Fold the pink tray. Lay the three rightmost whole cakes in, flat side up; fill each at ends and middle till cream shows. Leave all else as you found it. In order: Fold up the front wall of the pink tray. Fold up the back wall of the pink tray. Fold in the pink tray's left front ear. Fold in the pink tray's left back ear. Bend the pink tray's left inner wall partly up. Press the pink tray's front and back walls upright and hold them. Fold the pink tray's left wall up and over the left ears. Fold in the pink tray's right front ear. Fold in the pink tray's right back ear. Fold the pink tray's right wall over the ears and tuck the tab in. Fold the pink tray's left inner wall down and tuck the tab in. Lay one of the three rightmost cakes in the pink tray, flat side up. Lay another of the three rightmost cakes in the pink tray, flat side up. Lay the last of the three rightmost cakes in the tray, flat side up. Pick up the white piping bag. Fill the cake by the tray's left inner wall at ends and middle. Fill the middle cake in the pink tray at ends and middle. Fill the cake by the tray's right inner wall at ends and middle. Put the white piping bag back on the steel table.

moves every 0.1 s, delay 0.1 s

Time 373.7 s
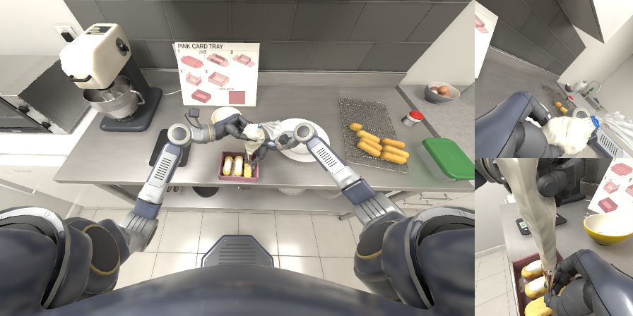C558 R516640335454577455429500571002t515537624i524555625m506553625r490541564l478540558e598609274 L518598336591519464462504407003t513473625i523456624m506454625r489457556l478458551e431623266 E500558

Rt500504499i500498499m500499499l501500500
Rr500500498l500500499
Rt501505499m500498499r500500497l500500498
Rt501506499i499497500m500497499l500500498
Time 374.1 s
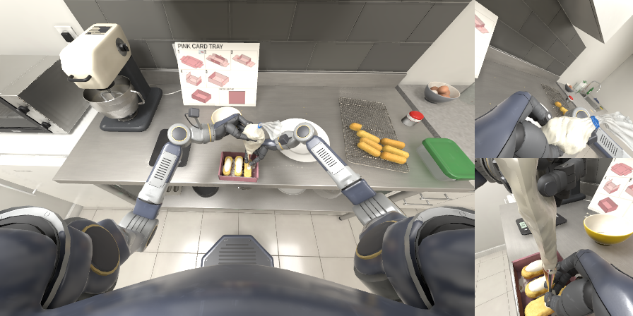C558 R516641335454577455429500571001t515538624i524555624m506553625r490540563l479539557e598609274 L518598336591519464462504407003t513473625i523456624m506454625r489457556l478458551e431623266 E500558

Rt501507498r500500497l501501498
Rt501506498l501501498
Rt500504499m500498499r500501497l501501498
Rt500502499i500498499l500501498
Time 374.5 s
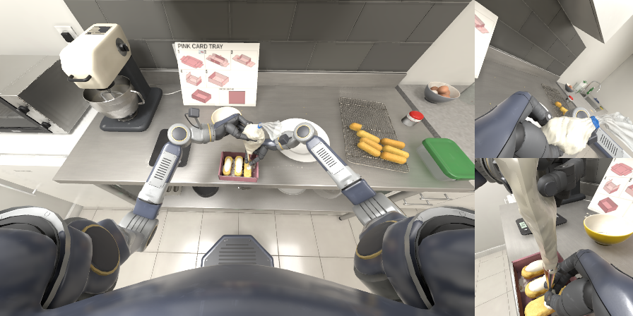C558 R516640335454576455429500571000t515539624i524555625m506553625r490541560l479540554e598609274 L518598336591519464462504407003t513473625i523456624m506454625r489457556l478458551e431623266 E500558

Rr500501500l500500499 Lt503488497i499502499m499504498
Rt500502500m500499500l500499501 Lt502489497
Rt500501500i499500500r500500502l500499502 Lt502490498i500501500m500503499r500500501
Rr500500503l500499502 Lt502490498l501500501
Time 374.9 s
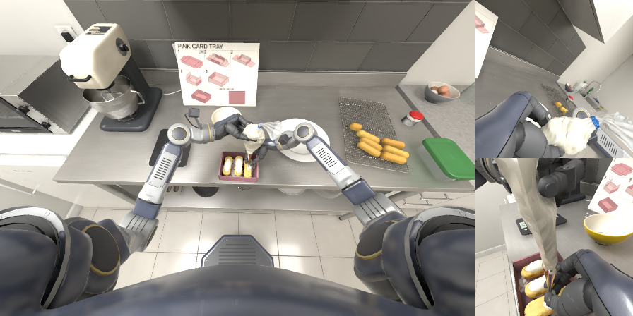C558 R516640335454577455429500571001t515538624i524554625m506553625r490541559l478540554e598609274 L518598336591519464462504407004t513474625i522455624m506453625r489457556l478458551e431623266 E500558

Rr500499503l501500502 Lt502491498r500501502
Rt501501500i500499500m500500499l501500502 Ll501501502
Rr500500502 Li499502499m499503498r500501502
Rl500500502
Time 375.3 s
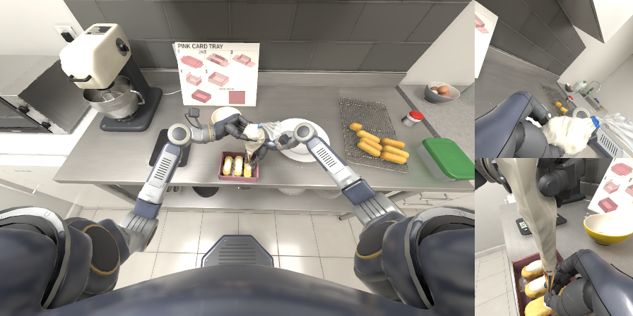C558 R516640335454576455429500571001t515537624i523555626m506553625r490541563l479540557e598609274 L518598336591519464462504407005t513474625i524454624m507453626r490458558l479459553e431623266 E500558

R499498499r500500501 L499498498l500500501
R499497499t499500500m500500501 L499496498t502492499r500500501
R500493499r500499501 L500492499
R500488499 L500488499
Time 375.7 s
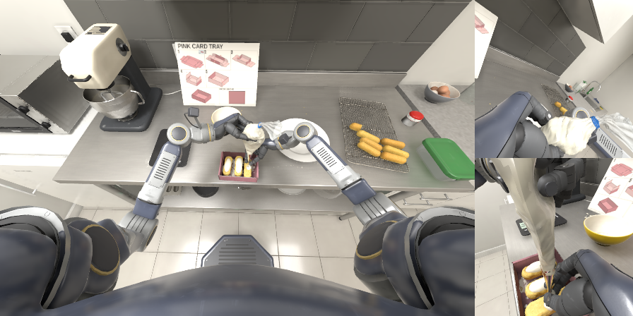C558 R516640335454576455429500571002t515537624i524555626m506553625r490541564l479540558e598609274 L518597336591519464462504407006t513474625i523455624m506453625r490458560l478459554e431623266 E500558

R500484499 L500485499
R500483498t501500500 L499483499
R499487498 L499487498e493495508
L499494498
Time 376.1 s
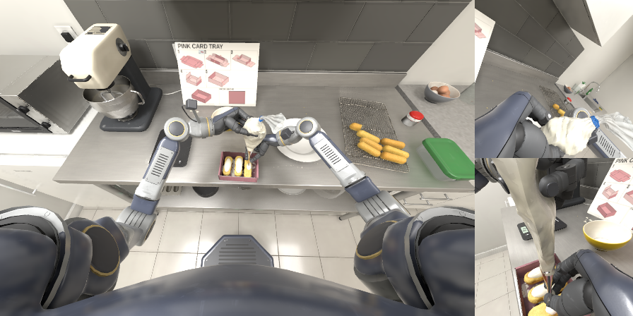C558 R516633335454577455429500571002t515537625i524555626m506553625r490540565l479540558e599607275 L518591336591519464462504407006t513475625i523455624m506453625r490458560l478459554e429622269 E500558

hold
L500499499
hold
Rl500499501
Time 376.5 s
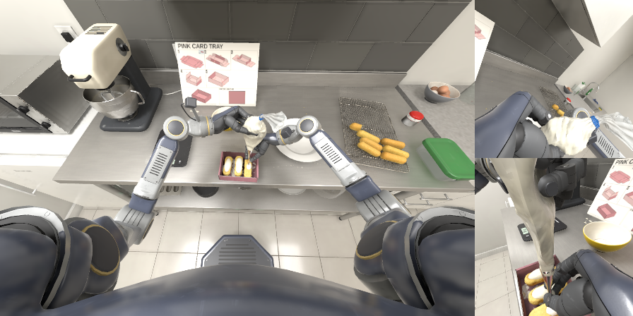C558 R516632335454577455429500571002t515537625i523555626m506553625r490540565l479540558e599607276 L518590336591519464462504407006t513475625i523455624m506453625r490458560l478459554e428621270 E500558

hold
hold
hold
R500499496 L499500496
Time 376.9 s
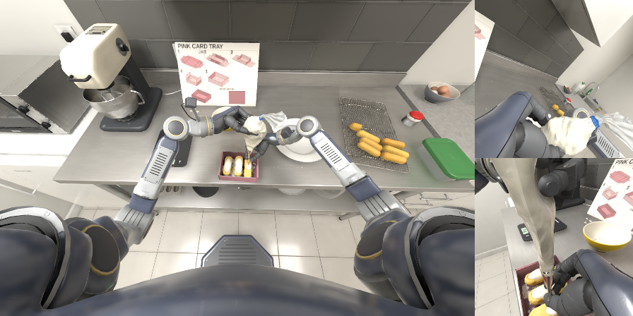C558 R516633335454576455429500571002t515537625i523555626m506553625r490540565l478539559e599607275 L518590336591519464462504407006t513475625i523455624m506453625r490458560l478459554e428621270 E500558

R500499492 L499500492
R499500485 L499500485
R498502480 L499501480
R499505484 L499504483
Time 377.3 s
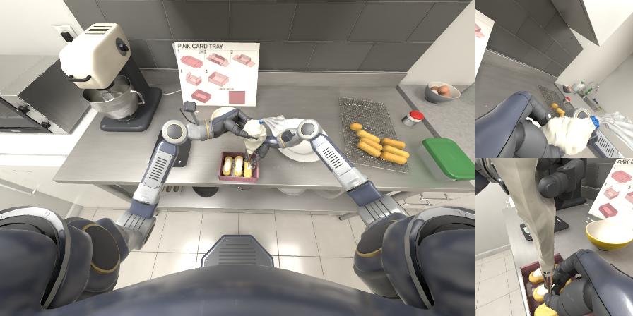C558 R515633330454576455430500571002t515537625i523555626m506553626r490540565l478539559e599608272 L518591332591519464462504407006t513475625i523455624m506453625r490458560l478459554e429622267 E500558

R499507491e501502494 L499507490
R499509496 L499509496
R500510499 L499510499
R500510500 L500510500
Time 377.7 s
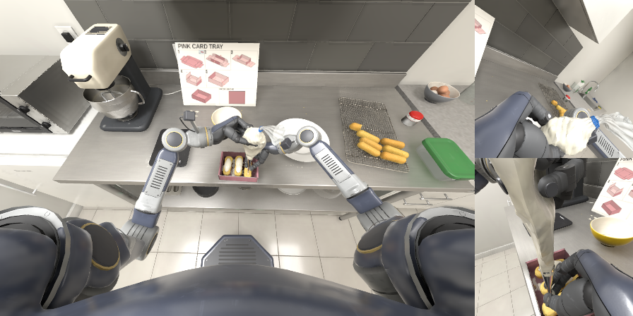C558 R515636327454577455430500571002t515537625i523555626m506553626r490540565l478539559e599610269 L518593329591519464462504407006t513475625i523455624m506453625r490458560l478459554e432625261 E500558

R500509499 L500509499
R499507498 L499507498
R500505498 L499504498
R500502499 L500502499
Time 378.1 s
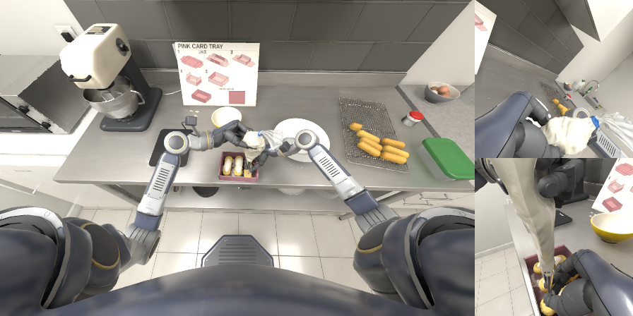C558 R515640327454576455429500571002t515537625i523555626m506553626r490540565l478539559e598611267 L517598329591518464462504407006t513475625i523455624m506453625r490458560l478459554e433626259 E500558

hold
hold
hold
hold
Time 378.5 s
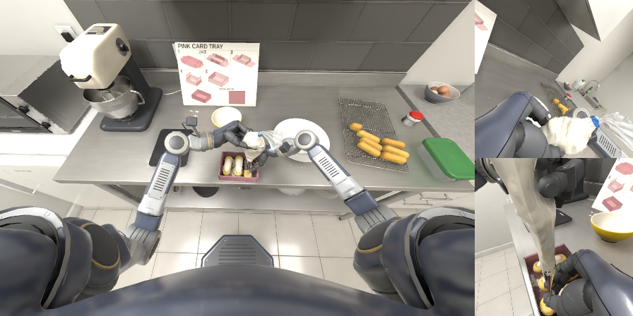C558 R515641327454576455429500571002t515537625i523555626m506553626r490540565l478539559e598611267 L518598329591519464462504407006t513475625i523455624m506453625r490458560l478459554e434626258 E500558

hold
Lt502488497i500502499m500504498r500500501l501501501
Lt503479494i498506497m499508495
Lt504470489i496510495m498513492r500500499l500500499
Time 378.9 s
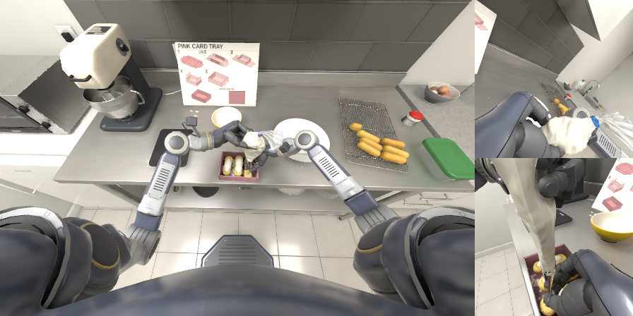C558 R515640327454577455429500571002t515537625i523555626m506553626r490540565l478539559e598611267 L518598329591519464462504407005t514474625i523455624m507453625r490458560l479460555e434626258 E500558

Lt505467487i495511494m497514491r500499497l500499498
Lt505469488m498513492
Lr500499497l500499498
Li495510495
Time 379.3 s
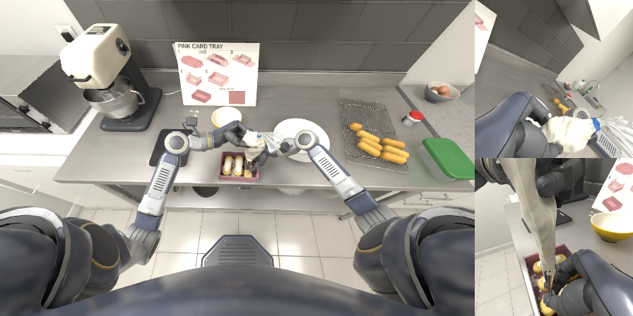C558 R515640327454576455429500571002t515537625i523555626m506553626r490540565l478539559e598611267 L518598329591519464462504407000t513469624i524456623m506455624r490457558l478459553e434626258 E500558

hold
Ll500499499
Li496512494
Lt504475491i496511495m499511493
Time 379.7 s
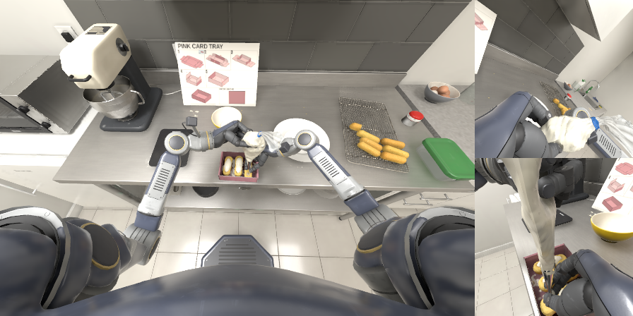C558 R515640327454577455429500571002t515537625i523555626m506553626r490540565l478539559e598611267 L518598329591519464462504407000t514469623i522455624m506455625r490457556l478458551e434626258 E500558

Lt504479493i497509496m499509495
Lt503482495i497507497m499508496
Lt503484496i497505498m499507496
Lt503485496m499506496
